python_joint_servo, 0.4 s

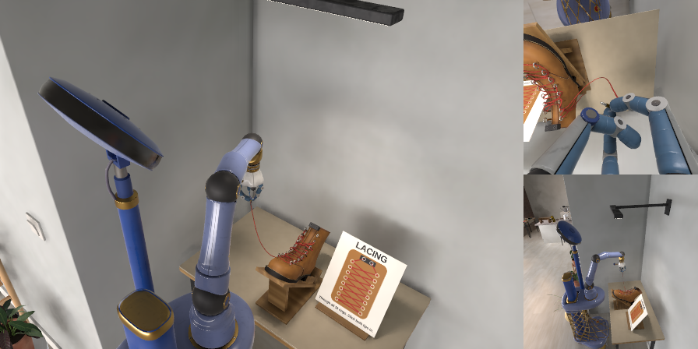R joints -18 14 7 90 -1 76 -26, 462 178 1166, 0 1 -100, 63 78 1, 14, tips 0 28 99, 8 3 133, -8 3 133. Torso joints 583. Base. Camera -517 -618 2174, 65 50 -57, 62 -79 2
arm.servo_j([-0.308, 0.244, 0.124, 1.572, -0.019, 1.322, -0.456])
arm.gripper.move(0.014)
arm.move_thumb(0.000, 0.028, 0.099)
arm.move_index(0.008, 0.003, 0.133)
arm.move_middle(-0.008, 0.003, 0.133)
torso.move(0.583)
base.move(0.000, 0.000, 0.000)

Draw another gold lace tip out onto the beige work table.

arm.servo_j([-0.215, 0.250, 0.134, 1.745, -0.131, 1.007, -0.926])
arm.gripper.move(0.000)
arm.move_thumb(0.000, 0.027, 0.098)
arm.move_index(0.004, 0.002, 0.131)
arm.move_middle(-0.003, 0.001, 0.130)
